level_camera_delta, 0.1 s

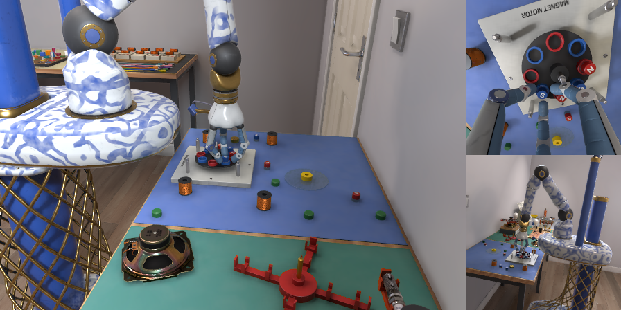R -12 419 862, 1 100 1, 77 -2 64, 27, tips 0 -21 146, 19 11 146, -19 11 146. Base. Camera 471, 1 44 90, 100 -1 0

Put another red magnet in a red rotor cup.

R501498500500500500501t500499500i501500500m499500500
